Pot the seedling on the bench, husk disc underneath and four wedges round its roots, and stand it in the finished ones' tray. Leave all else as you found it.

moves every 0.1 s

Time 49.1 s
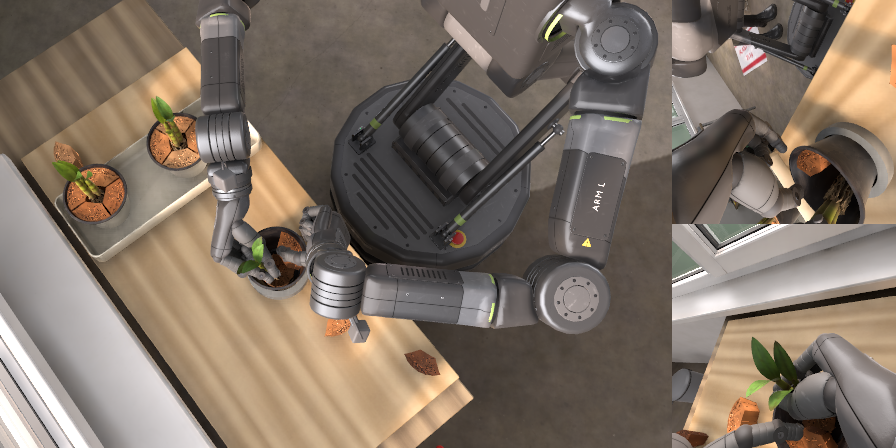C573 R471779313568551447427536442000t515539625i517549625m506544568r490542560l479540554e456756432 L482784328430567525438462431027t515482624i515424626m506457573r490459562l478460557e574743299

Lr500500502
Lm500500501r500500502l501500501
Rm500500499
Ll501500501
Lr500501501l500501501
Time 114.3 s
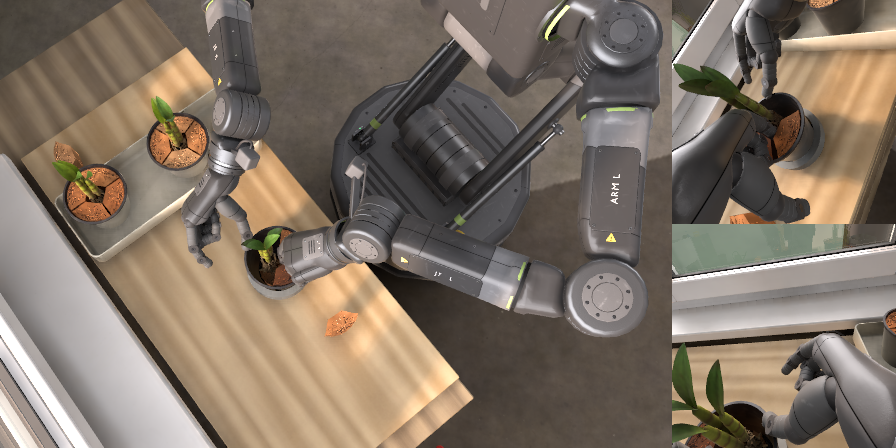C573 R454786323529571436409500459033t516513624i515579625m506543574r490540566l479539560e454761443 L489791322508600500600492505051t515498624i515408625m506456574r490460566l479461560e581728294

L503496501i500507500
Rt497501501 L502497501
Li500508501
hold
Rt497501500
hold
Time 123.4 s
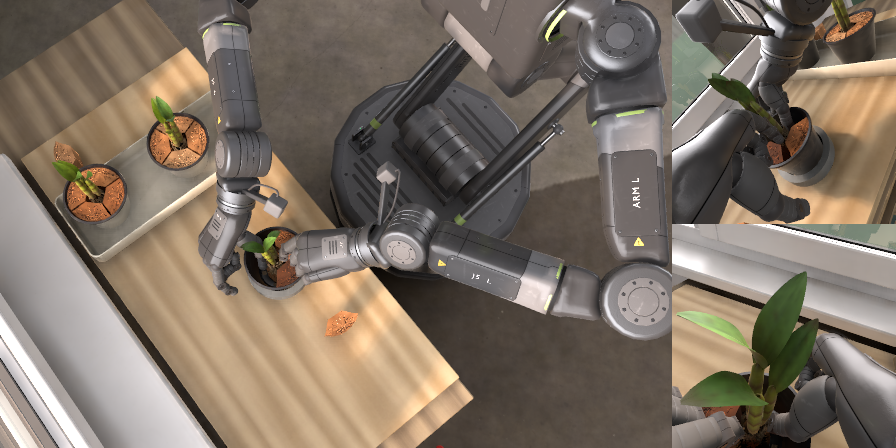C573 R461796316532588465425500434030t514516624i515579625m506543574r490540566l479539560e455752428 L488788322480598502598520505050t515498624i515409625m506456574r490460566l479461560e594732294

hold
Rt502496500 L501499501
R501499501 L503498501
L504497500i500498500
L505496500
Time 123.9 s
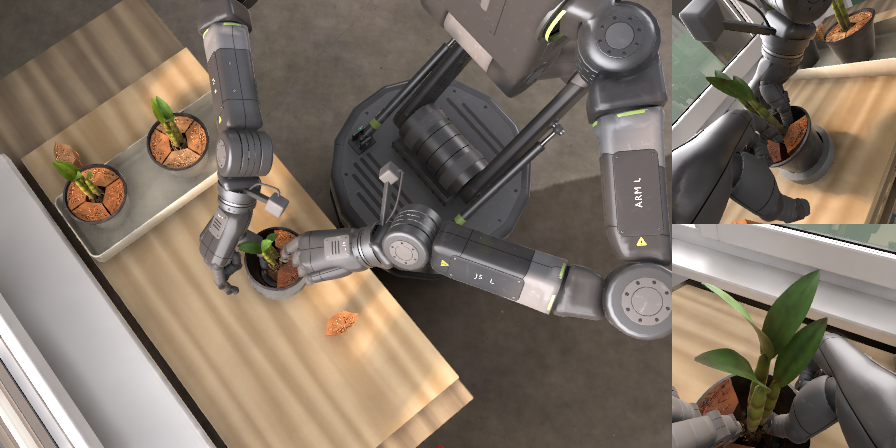C573 R462796316532588465425500434033t515514624i515579625m506543574r490540566l479539560e455752428 L489788322480598502598519505051t515498624i515407625m506456574r490460566l479461560e595732294

Rt502498501 L506495500
R500499501 L508493500
R498499501 L510492499i501501500
R497498501 L512492499
R496497501t500501500 L512492500i500502500
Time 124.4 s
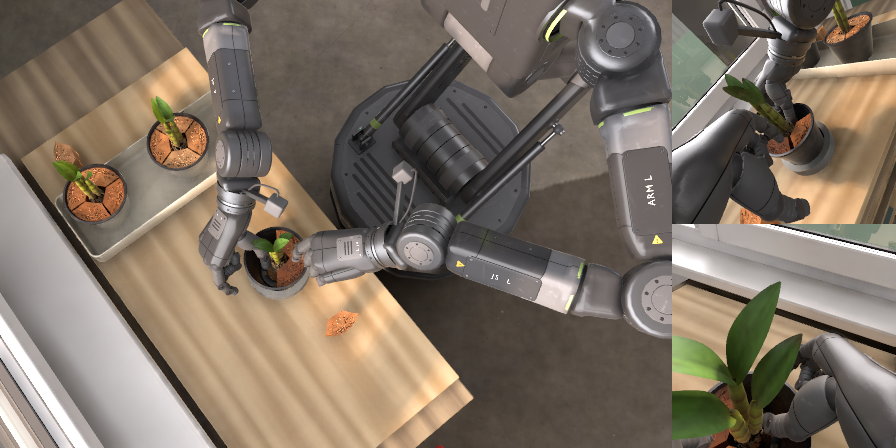C573 R461796316532588465425500434034t517512625i515579625m506543574r490540566l479539560e455752428 L494785321480598502598520505051t515498624i515408625m506456574r490460566l479461560e600730294

R496497501t499502499 L511493500
R496496501 L509494500
R497496501 L506496500
hold
R500498501
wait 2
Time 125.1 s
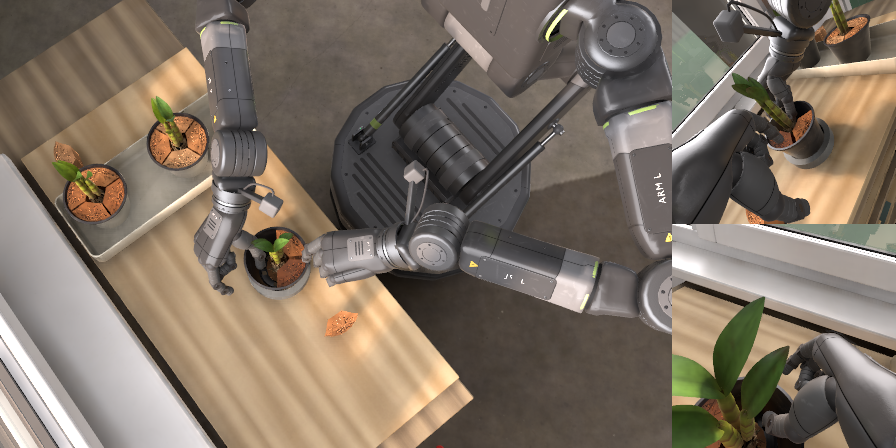C573 R460795315532588465425500434032t516514624i515579625m506543574r490540566l479539560e454751428 L497783320480598502598519505050t515498624i515409625m506456574r490460566l479461560e604728294

L500498501
hold
R499495501 L501499500501497501500t500495500i500506500
R497487502499501499500 L502500497504491503500t500489500i500512500
R495478503498503498500 L503500495506486505500t500498500i500502500
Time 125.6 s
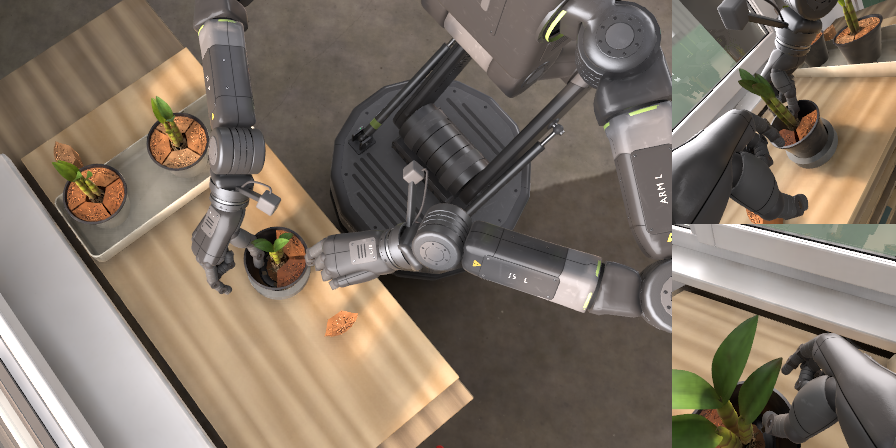C573 R459792316532587464424501435032t516514624i515579625m506543574r490540566l479539560e454750428 L497783319477597504597522514039t515491624i515417625m506456574r490460566l479461560e605729295

R494472505496505497500e493492507 L504500494507483505500t500494500i500505500m500500499r500500499l500500499
R489469508494508496500e491493512 L504500494508482505500t500498500i500504500m500500501r501500500l501500500
R481468513491511494500e491497519 L503500495508482506500t500497500i500505500m500500501r500500501
R475469520492510495500e489497525 L503501495507483506500t500497500r500500501
R470468526495506500500e486491528 L503500495507483505500t500497500i500504500m500500499r499500500
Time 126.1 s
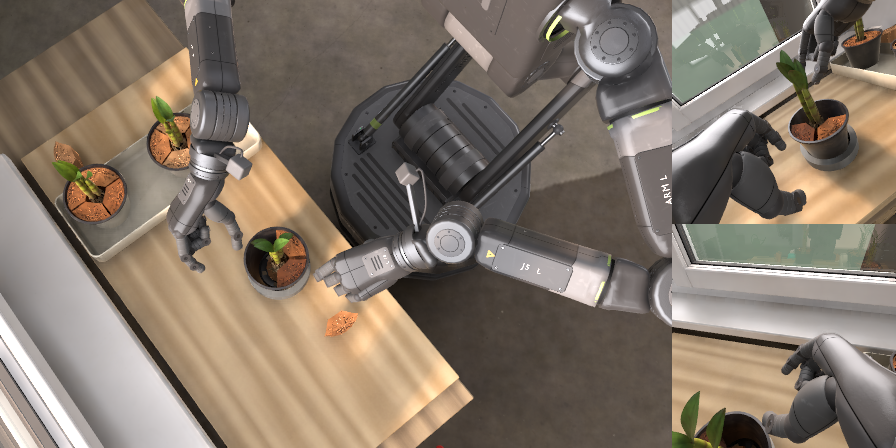C573 R450776321531580449415499447032t516514624i515579625m506543574r490540566l479539560e449748437 L499784316466594509585527546034t515488624i515421625m506456575r490460566l479461560e610733297

R467467530498503504500e485486529 L503500494507483505500t500499500i500501500m500500499
R466466532499502505500e486482530 L503500494508482506500t500499500i500502500
R466467533500501506500e487480530 L504500494508482506500t500499500i500498500m500500501
R467468533500501506500e489481530 L504500495508482506500
R465468534500501506500e491482530 L504501495507482505500
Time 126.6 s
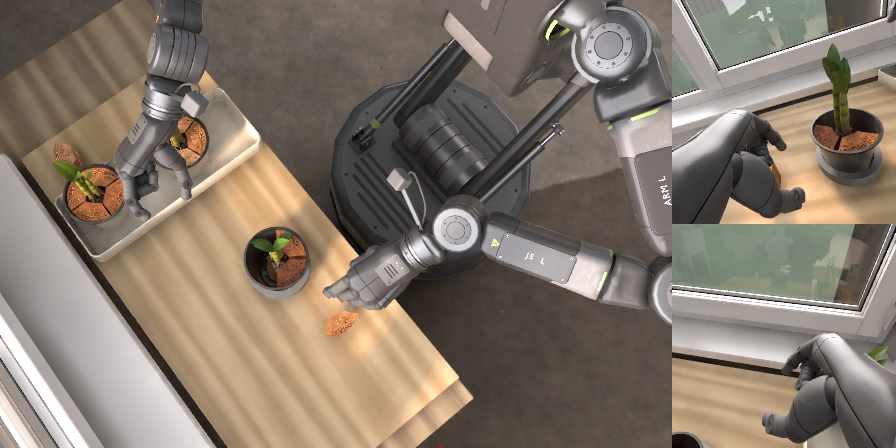C573 R432759338522582447414490450032t516514624i515579625m506543574r490540566l479539560e442739452 L500784312454588509562525574032t515486624i515421625m506456575r490460566l479461560e612738299

R465469534500501505500e493482530 L503501495507483505500
R465473535500501505500e495484531 L503501495507483505500
R465475537499501504500e497486532 L504500495508482506500
R465481539498501502500e499489534 L504500495508482506500
R464487541497502500500 L503500495507483505500
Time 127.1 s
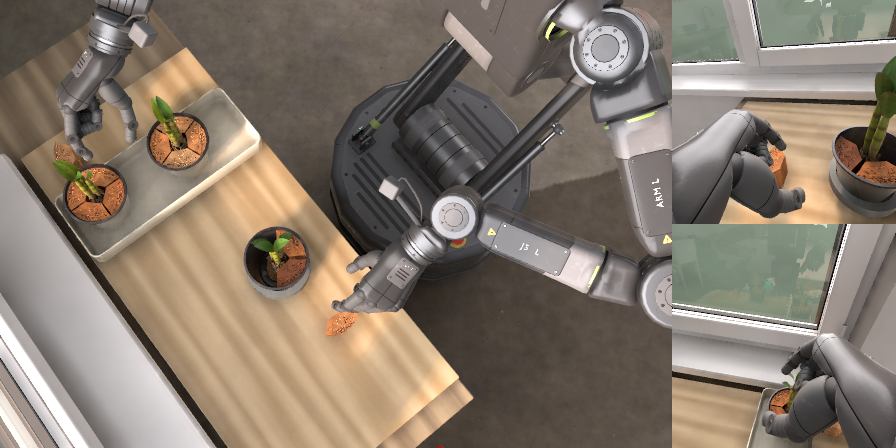C573 R413747356515582445414484452032t516514624i515579625m506543574r490540566l479539560e440731469 L501785309443582504533518593032t515486624i515421625m506456575r490460566l479461560e611743300

R463500540497502496500 L503501495507483505500
R463516535496502493500 L503500495507483505500e492508501
R463530528496502490500 L504501494508483505500
R464539521496501489500 L503501494508482506500
R466543514496501489500 L503501494507482505500
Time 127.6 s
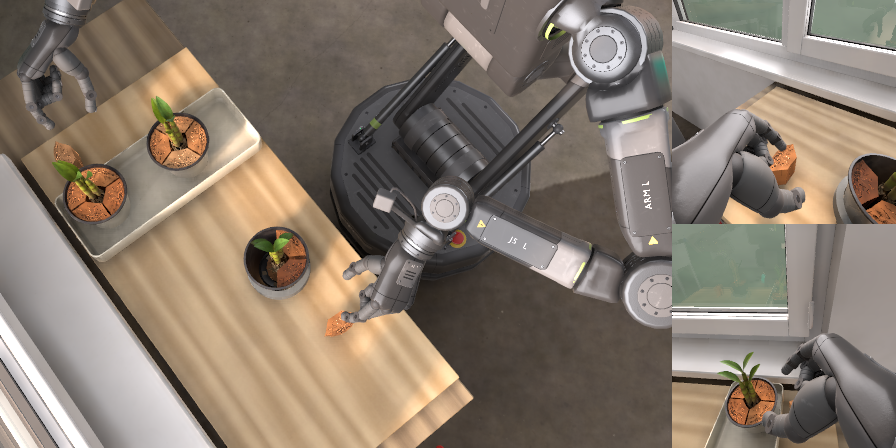C573 R394760371526575440411494455032t516514624i515579625m506543574r490540566l479539560e442734480 L503785305435576496501506600032t515486624i515421625m506456575r490460566l479461560e607748301

R467545510496501488500 L503501494507483505500
R468545508496500488500 L504501495508483505500
R470546506497500489500 L503501495508482506500
R475540504498501491500 L503501494507482506500e488509503
R482530503498501493500 L503501494507483505500
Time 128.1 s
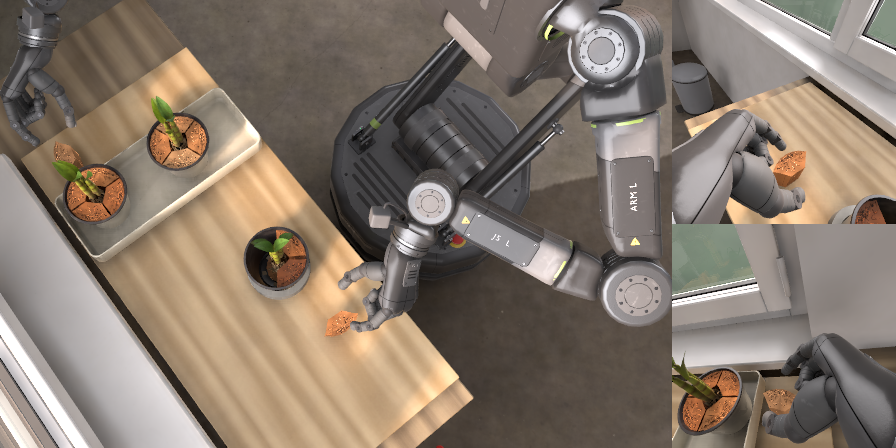C573 R379782374539565435411509455032t516514624i515579625m506543574r490540566l479539560e444744466 L504786302431571485470492595032t515486624i515421625m506456575r490460566l479461560e602754303

R489517502499500496500 L504500495507483505500
R496507502 L504500495508482505500
L503500495507484505500
R500499501 L502500496506487505500
L502500498504491503500
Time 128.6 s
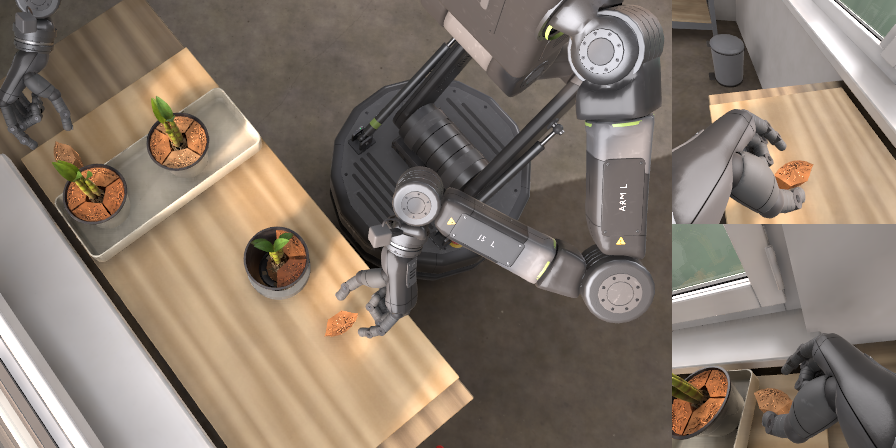C573 R377785374541564435411511455032t516514624i515579625m506543574r490540566l479539560e444745460 L505786299430567474447477582032t515486624i515421625m506456575r490460566l479461560e597759305

R501499500 L501499499502495501500e496507504
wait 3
L501499501
hold
R502498500 L502499500
hold
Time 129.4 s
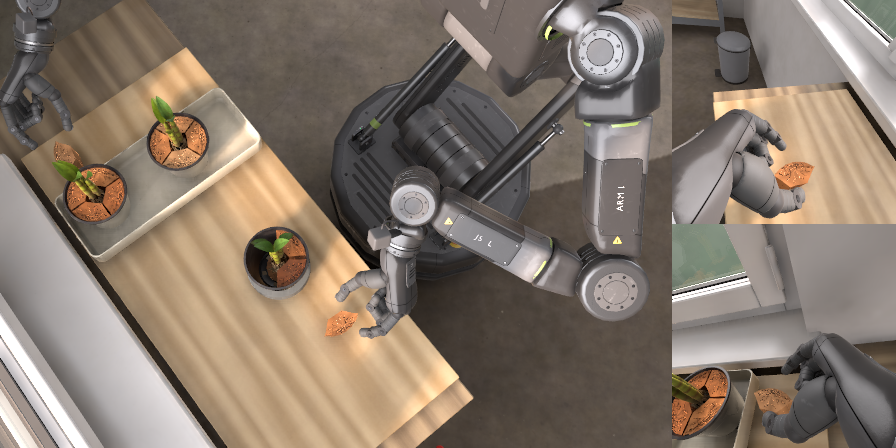C573 R377785374541564435411511455032t516514624i515579625m506543574r490540566l479539560e444745460 L505786298431567473445476580032t515486624i515421625m506456575r490460566l479461560e596761306

hold
R501499500
hold
hold
L497507499e499508505
L494515498e499516511
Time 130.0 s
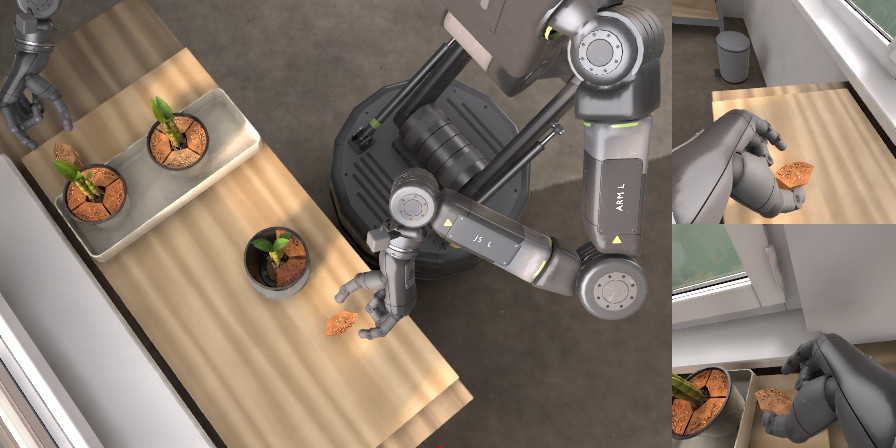C573 R378785374541564435411511455032t516514624i515579625m506543574r490540566l479539560e444745460 L504788298431567473445476580032t515486624i515421625m506456575r490460566l479461560e596762307

L493519498e499520514
L494518498e499519515
L494517498e498518515
L495515499e498516515
L497509499e499510510
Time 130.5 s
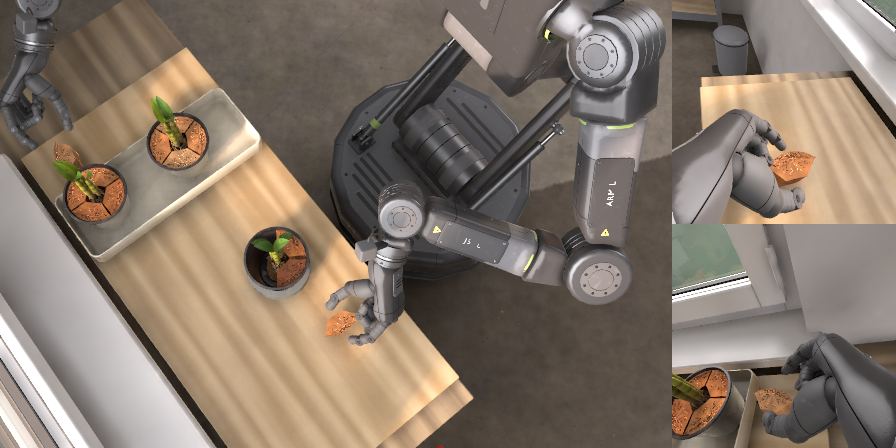C573 R377785374541564435411511455032t516514624i515579625m506543574r490540566l479539560e444745460 L501797297431568473445476580032t515486624i515421625m506456575r490460566l479461560e595771315

Le500504504
hold
hold
L501499501t500495500i500505500
hold
Lt500495500i500505500
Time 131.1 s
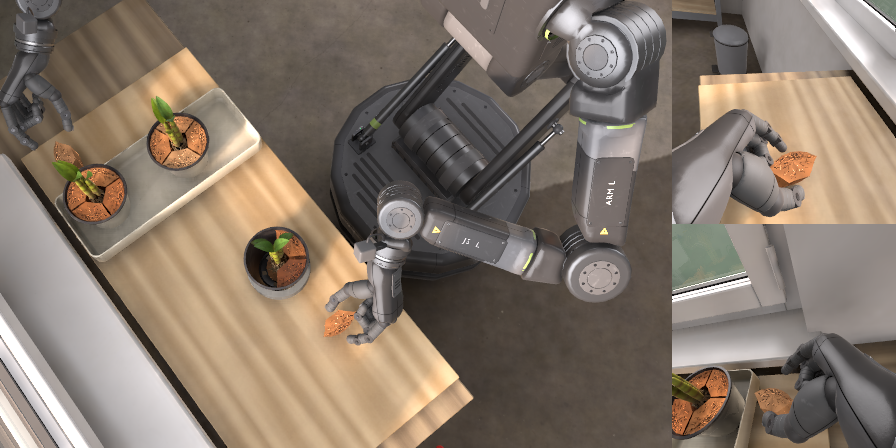C573 R378785374541564435411511455032t516514624i515579625m506543574r490540566l479539560e444745460 L500798297431567473445476580027t515483625i515424625m506456575r490460566l479461560e595772316

L501499500t500496500i500505500
Lt500496500i500506500
Lt500496500i500506500
Lt500495500i500506500
Lt500495500i500506500
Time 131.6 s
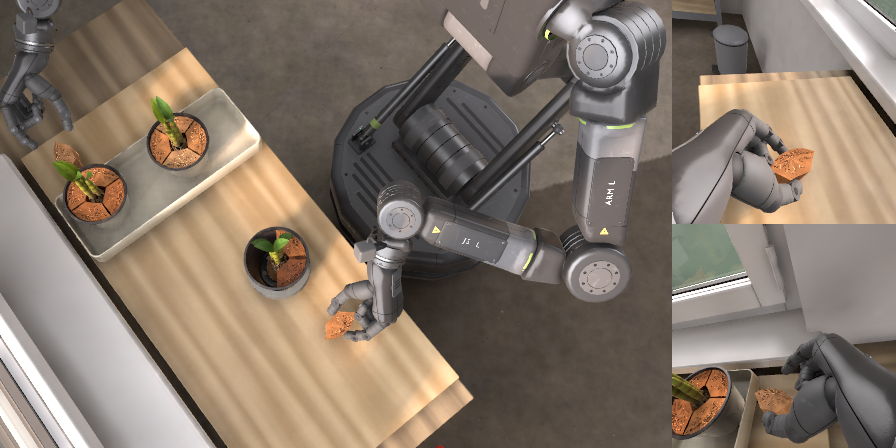C573 R378785374541564435411511455032t516514624i515579625m506543574r490540566l479539560e444745460 L500798297431567473445476580018t515477625i515432626m506456575r490460566l479461560e595772316

Lt500499500i500502500
Lt500495499i501505499m500500499r500500499l500500499
Lt500491498i501509497m500500497r500500497l500500498
Lt501489497i502511497l501500497
Lt501488497i501511497m500500497r500500497
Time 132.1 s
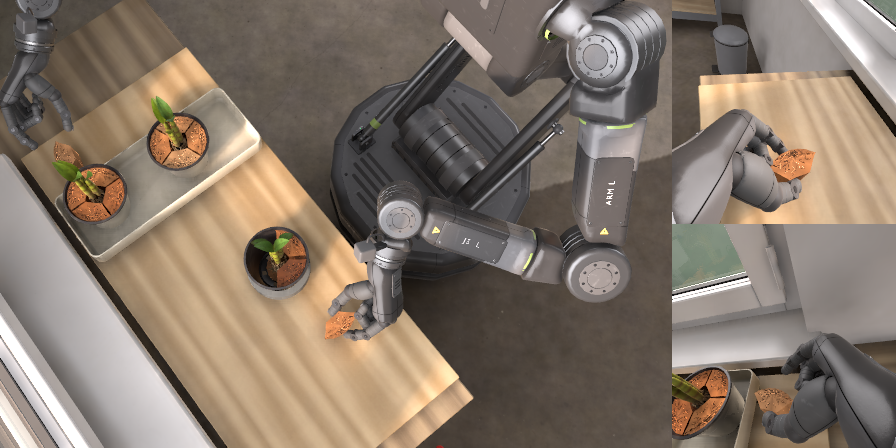C573 R378785374541564435411511455032t516514624i515579625m506543574r490540566l479539560e444745460 L500798297431567473445476580016t515476624i515434625m506456572r490460564l479461558e595772316

Lm500500497r500500497l501500497
Lt501489498i501511497m500500497r500500497
Lm500500497r500500497l500500498
Lm500500497r500499497l500500498
L501497500
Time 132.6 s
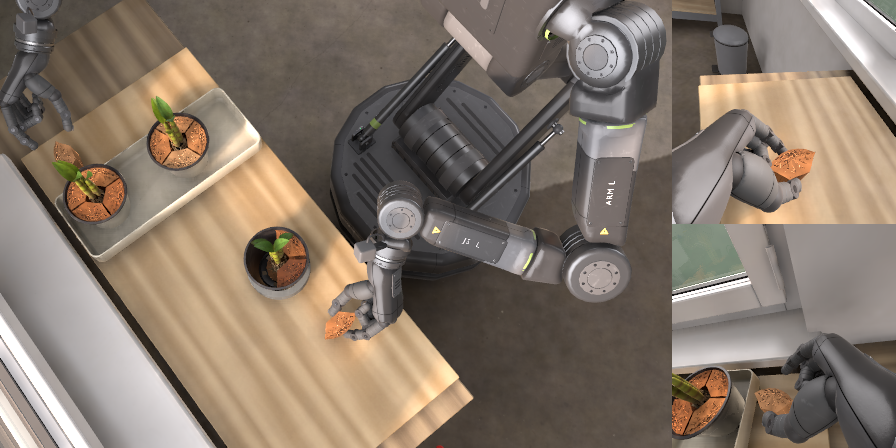C573 R378785374541564435411511455032t516514624i515579625m506543574r490540566l479539560e444745460 L500798297431567473445476580015t515475624i515434625m507456568r490460560l479461554e595772316

L498486500501502500500m500500497r500499498l500499498
L495474500501506500500
L489475501502511500500m500500497r500499498
L483482501503516500500e498487488
L479487499503519500500m500499498r500499499l500499499e498486487
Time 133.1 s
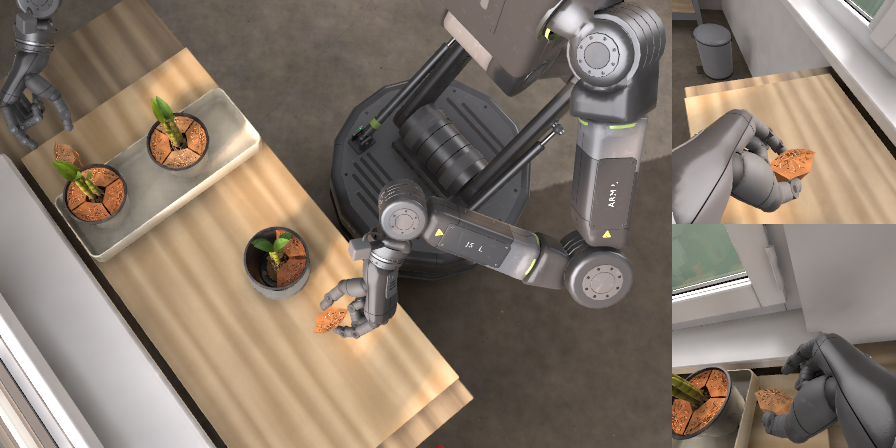C573 R378785374541564435411511455032t516514624i515579625m506543574r490540566l479539560e444745460 L496789298428568485457474586015t515475624i515434625m507456564r490459557l478460552e593768312

L477487497503520499500e497486488
L476487497504519499500e494486489
L476486496504519500500r500499499l500499499
L476486495504519500500
L475485495505519500500
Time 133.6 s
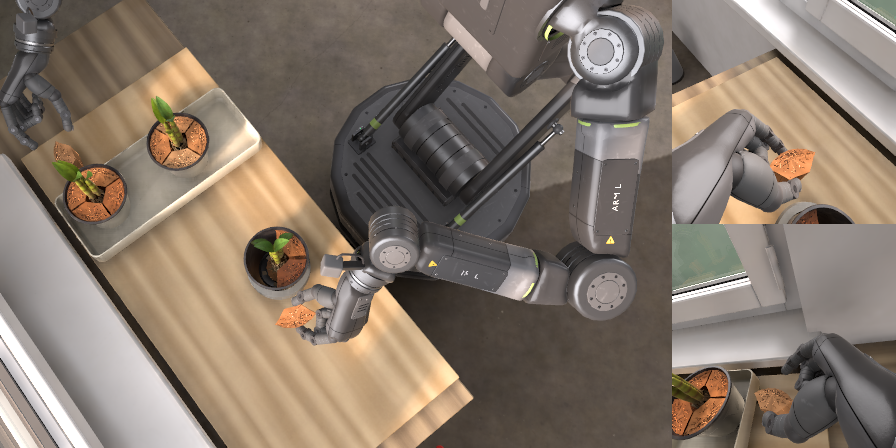C573 R378785374541564435411511455032t516514624i515579625m506543574r490540566l479539560e444745461 L483783297429569515489468594016t515475624i515434625m507455563r490458556l478458551e590761306

L474484495505519500500
L474484495504519500500
L475485495504519500500
L476485496504518500500
L477485498504519500500
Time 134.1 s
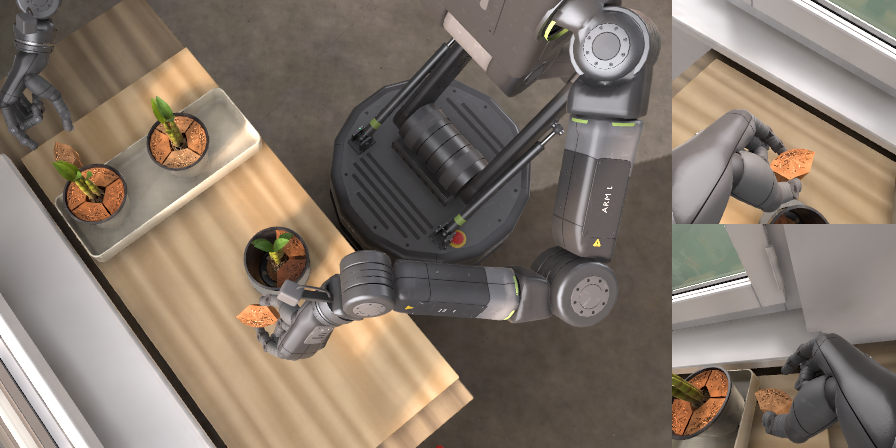C573 R377785374541564435411511455032t516514624i515579625m506543574r490540566l479539560e444745461 L469775295440567544520460589016t515475624i515434625m507455563r490457556l478458550e580755303

L478487500504519500500
L481489503504519499500
L484490507505519499500
L491493514505518500500
L499497521505518500500
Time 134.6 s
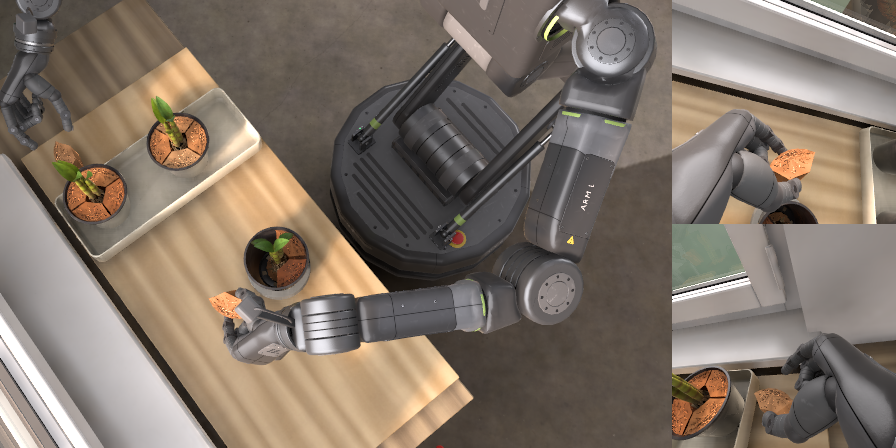C573 R377785374541564435411511455032t516514624i515579625m506543574r490540566l479539560e444745461 L460770299460563567548452574016t515475624i515434625m507455563r490457556l478458550e567750303

L507504525504515500500
L511508525503511500500
L514511521501506500500
L513510516
L508506509
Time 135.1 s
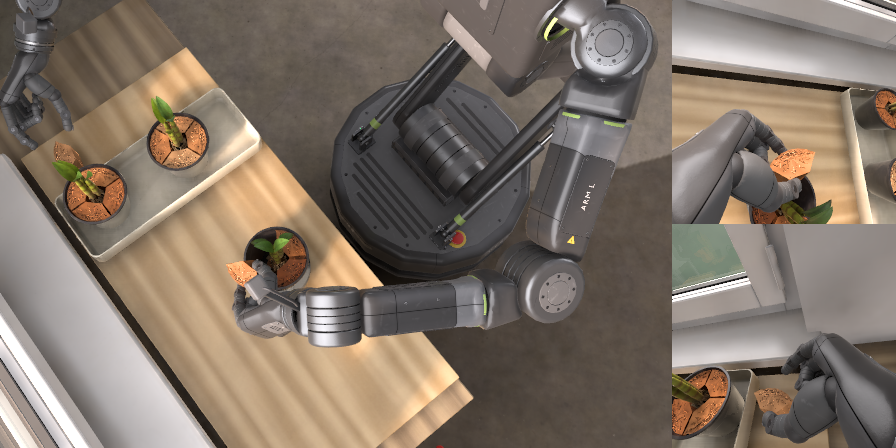C573 R377785374541564435411511455032t516514624i515579625m506543574r490540566l479539560e444745461 L465774310472560575560450562016t515475624i515434625m507455563r490457556l478458550e569754305

L504502503501500500500
hold
hold
hold
hold
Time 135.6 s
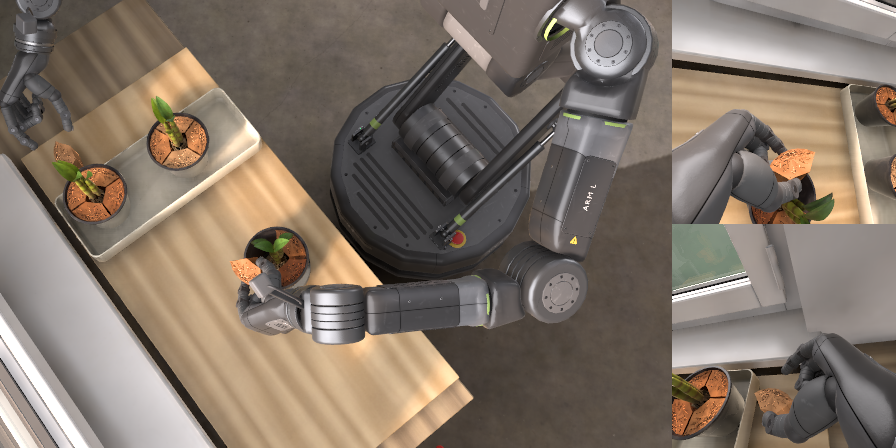C573 R377785374541564435411511455032t516514624i515579625m506543574r490540566l479539560e444745461 L466775311472559576560449562016t515475624i515434625m507455563r490457556l478458550e570754305

L500504500498505502500
L499510501497509504500
L501514502498509504500
L503513503499505503500
L504511503
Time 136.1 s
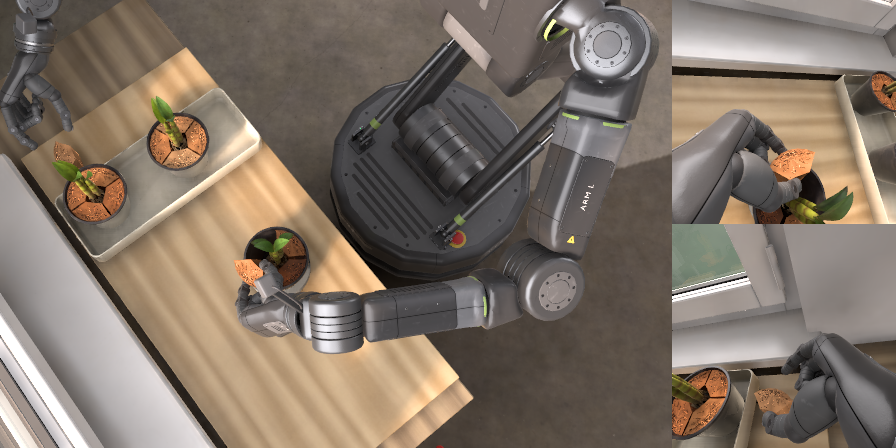C573 R377785374541564435411511455032t516514624i515579625m506543574r490540566l479539560e444745461 L466781312478560577569454556016t515475624i515434625m507455563r490457556l478458550e570757306

L504510503
L503506502
Le501498498
hold
hold
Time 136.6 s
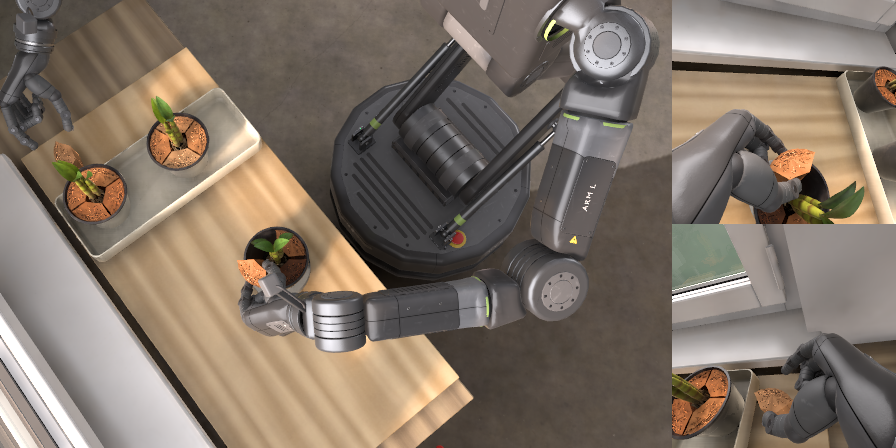C573 R377785374541564435411511455032t516514624i515579625m506543574r490540566l479539560e444746461 L467783313477560577569454556016t515475624i515434625m507455563r490457556l478458550e572757306

hold
L501499500t501495499i501506499
L500499500t501500500i500501500
L499499499t500501500i500499500
L499499498t500501500i500498500
Lt500502500i500498500
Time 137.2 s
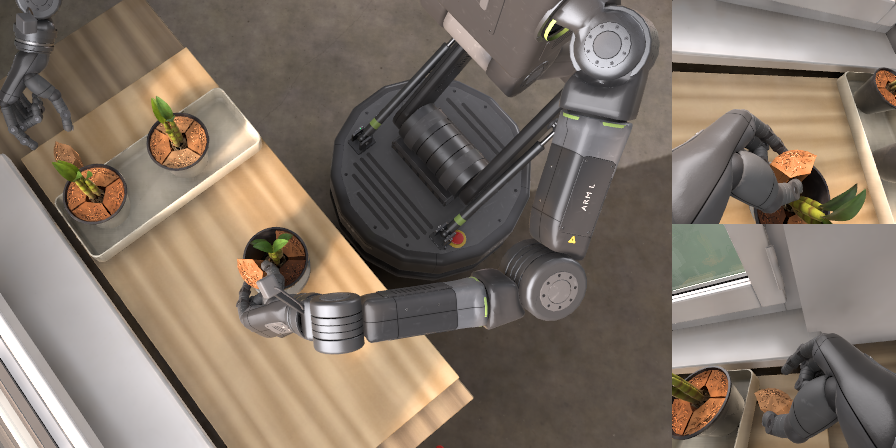C573 R377785374541564435411511455032t516514624i515579625m506543574r490540566l479539560e444745461 L466783312477560577569454556019t515477624i515432626m507455563r490457556l478458550e571757306

Lt500503500i500497500
Lt500506500i500493500m500501504r500500503l501501503
Lm500501506r500501504l500501503
Lt500502500m500500506r500502507l501502506
Lm500500506l500501503
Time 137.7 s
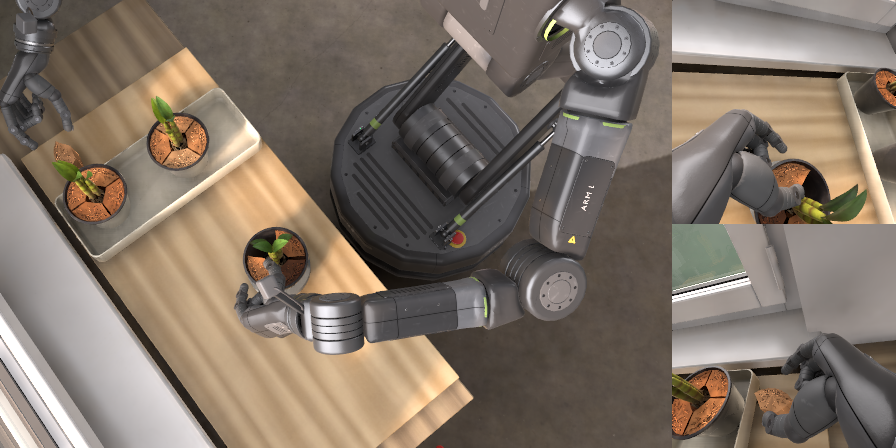C573 R377785374541564435411511455032t516514624i515579625m506543574r490540566l479539560e444745461 L466783312477560577569454556027t515482624i515425626m507456569r490459562l478460555e571757306

Lm500500505r500500504
L498493495m500501504r500500502l500500502
L494481486r500500502
L500475478501503501500
L516479473504507503500r500500502l500500501
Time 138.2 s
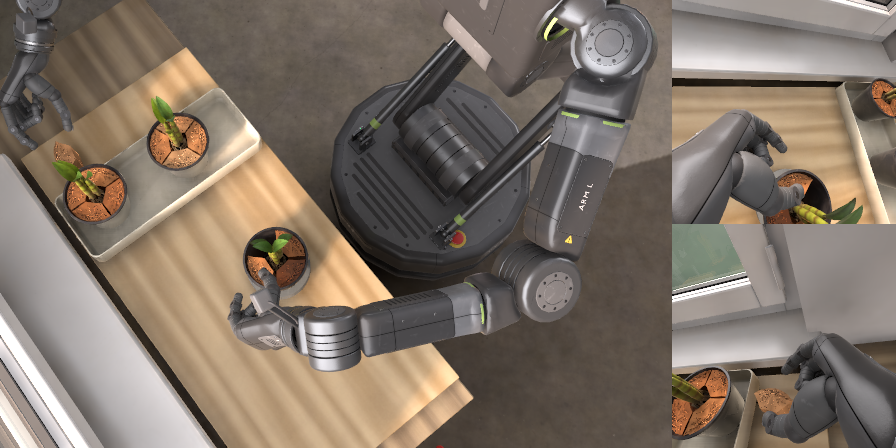C573 R377785374541564435411511455032t516514624i515579625m506543574r490540566l479539560e444745461 L466776305479559578571454554026t515482624i515424626m507457574r490459565l478460558e568754305

L534488482505507503500l500500501
L547495501
L553500519501500500500l501501501
L555501526499498499500
L553500527498497499500
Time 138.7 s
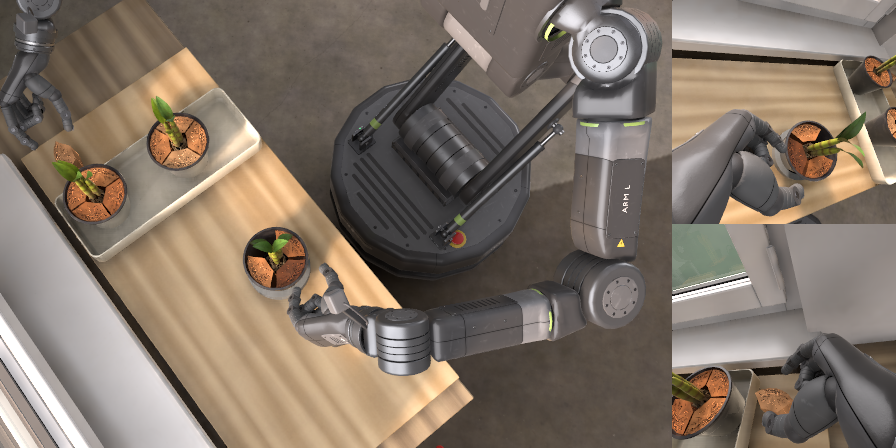C573 R378785374541564435411511455032t516514624i515579625m506543574r490540566l479539560e444746461 L491775310480557580573454551026t515482624i515424626m507457574r490459566l479461559e590755303

L551500526497496498500
L545501523498496498500e552485502
L534500517499498499500
L521500511499499499500
hold
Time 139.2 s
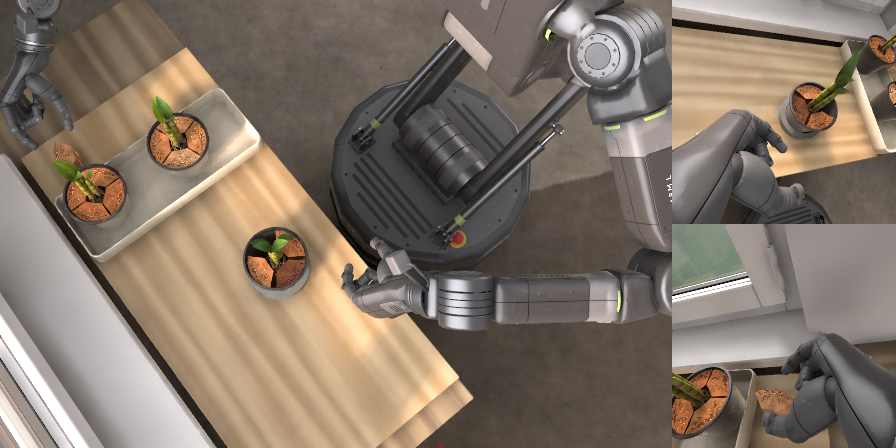C573 R378785374541564435411511455032t516514624i515579625m506543574r490540566l479539560e444745460 L508776318478561576569454557026t515482624i515424626m507457574r490459567l479461559e614749304

L502500502
L500499501
hold
R501500501
R503507498
R504514495
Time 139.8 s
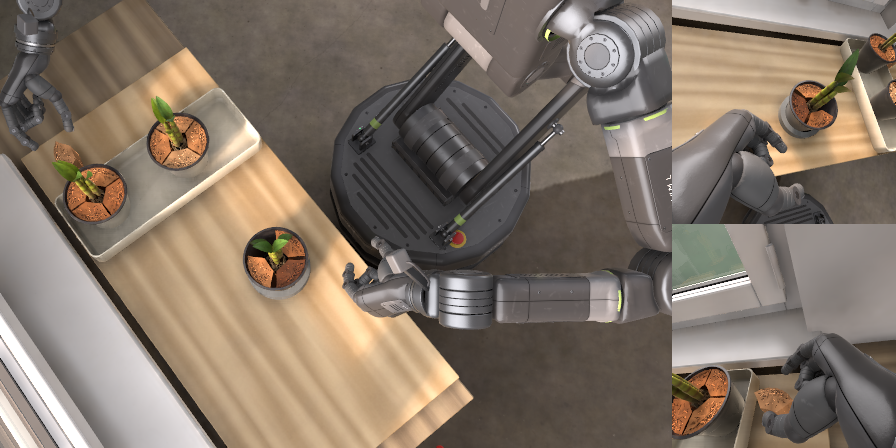C573 R378786374541564435411511455032t516514624i515579625m506543574r490540566l479539560e444746460 L508776318478561576569454556026t515482624i515424626m507457574r490459567l479461559e614749304

R505518493
R505518493
R505517493
R505515494500501501500
R503508497
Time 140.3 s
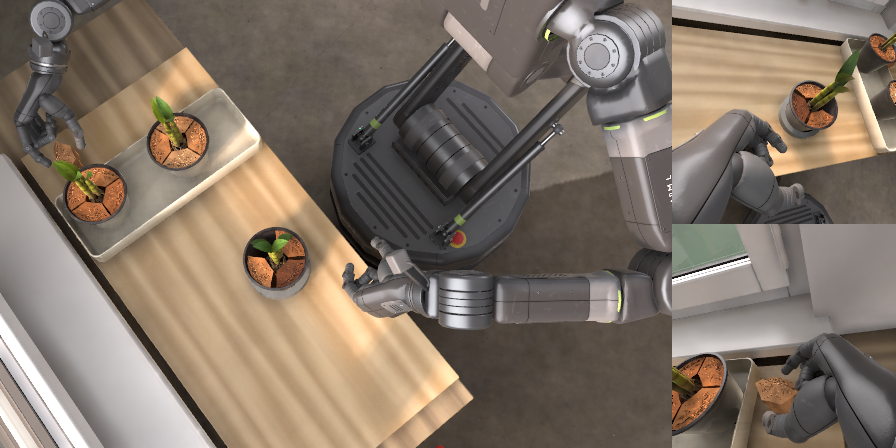C573 R380796370540564435411511455032t516514624i515579625m506543574r490540566l479539560e446750455 L508776318478561576569454556026t515482624i515424626m507457574r490459567l479461559e614749304

hold
hold
hold
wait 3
Rt499505500i500495500
hold
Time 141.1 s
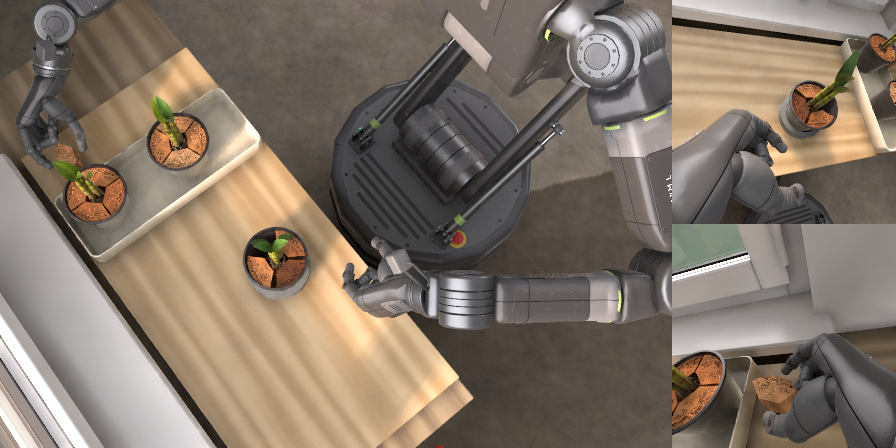C573 R380797370540564435411510456031t515515624i515578625m506543574r490540566l479539560e446751455 L508776318478561576569454556026t515482624i515424626m507457574r490459567l479461559e614749304

Ri500495500
Rt500504500i500495500
Ri500495500
Rt500503500i500495500
Rt500504500i500495500
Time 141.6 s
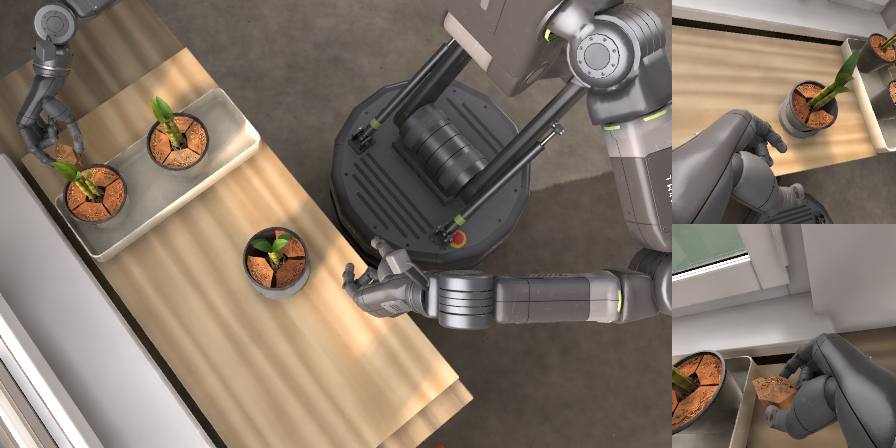C573 R380797370540564435411510456021t515521624i515570625m506543574r490540566l479539560e446751455 L508776318478561576569454556026t515482624i515424626m507457574r490459567l479461559e614749304

Ri500495500
Rt500504500i500495500
Rt500501500i500499500
Rt500505499i500495498m500500499r500500499l500500499
Rt501509498i501491497m500500497r500500497l500500497
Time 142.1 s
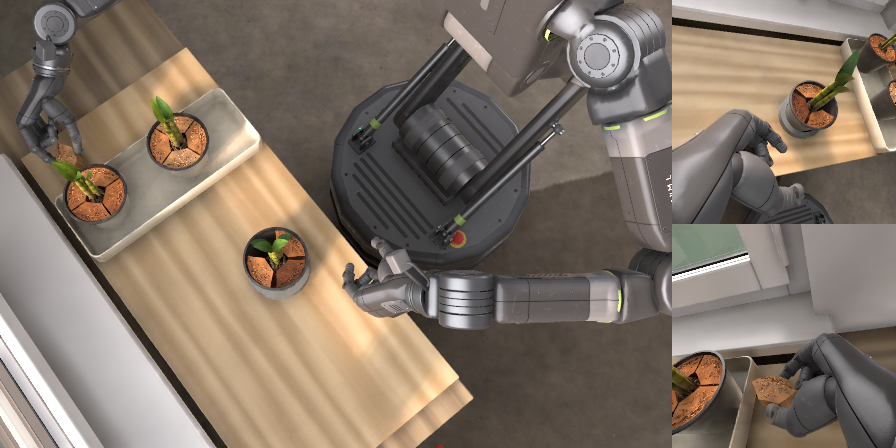C573 R380797370540564435411510456016t515524624i515566625m506544574r490540565l479539559e446751455 L508776318478561576569454556026t515482624i515424626m507457574r490459567l479461559e614749304

Rt501509498i501491497
Rt501510498i502491498m500500497r500500497l501500497
Ri501491498m500500497r500500497
Rm500500497r500500497l501501498
Rm500500497r500500497l500500498
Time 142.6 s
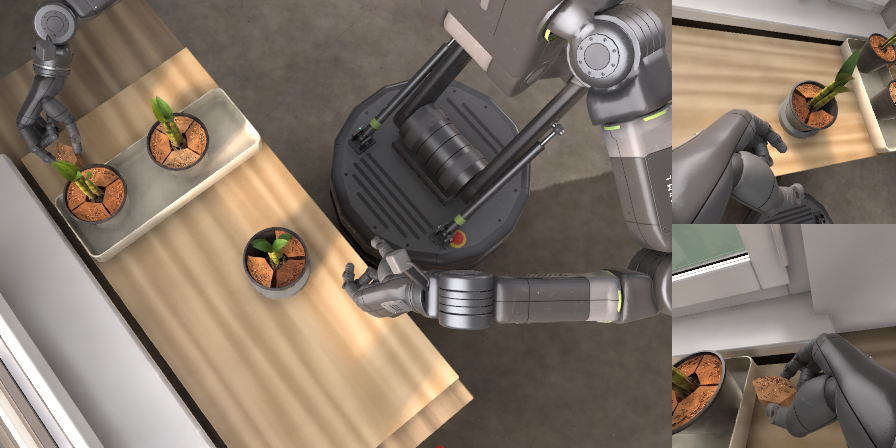C573 R380797370540564435411510456015t515524624i515565625m507544569r490540561l479540555e446751455 L508776318478561576569454556026t515482624i515424626m507457574r490459567l479461559e614749304

R501496501
R503484504499500499500m500500497r500501497l500500498
R507473509499502499500e496492531
R517475520498504499500m500500497l500501498e499493553
R528483529497506498500
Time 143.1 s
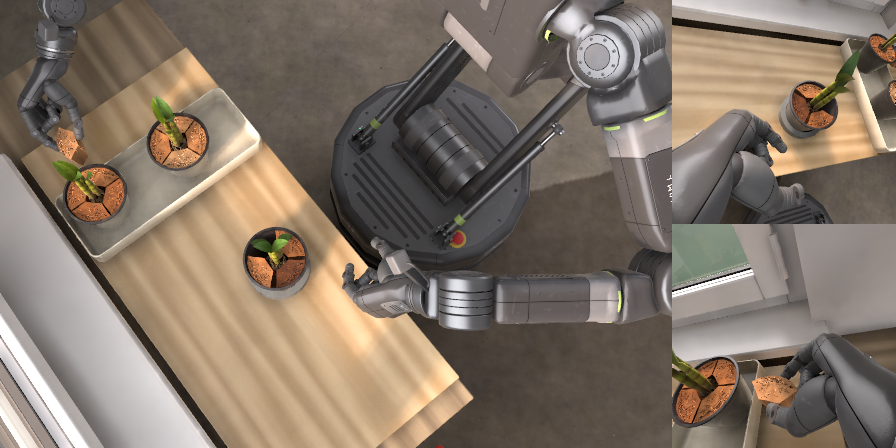C573 R385788375538563432409511459015t515524624i515566625m507544565r491541557l479540552e445748468 L508776318478560577569454556026t515482624i515424626m507457574r490459567l479461559e614749304

R535489535496507496500t500509498m500501498r499501499l500501499
R538488537495508496500
R541488539495508496500
R543488538496508495500r500502499l500501499
R544489534496508495500
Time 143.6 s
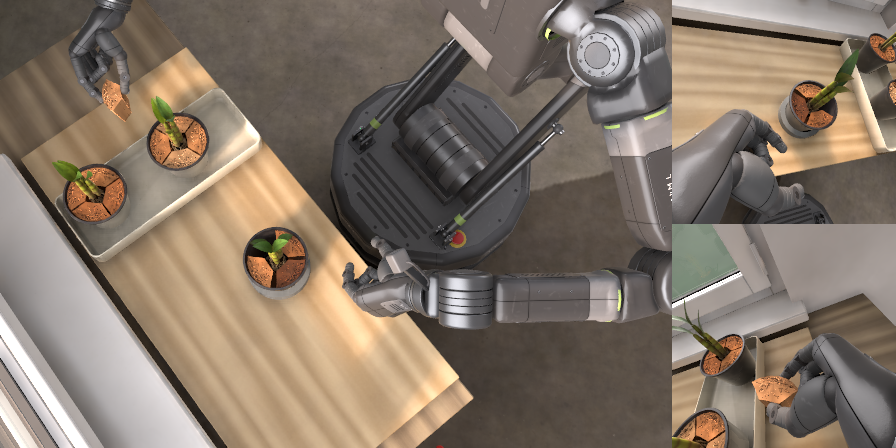C573 R405783394531555422405515473016t515524624i515566625m507545563r490542556l478542551e453740502 L508776318478561576569454556026t515482624i515424626m507457574r490459567l479461559e614749304

R544491528496508496500e521480540
R544493522496508496500e523488534
R543494512496508496500e520496525
R542496505497507496500e517501518
R543499497498507496500
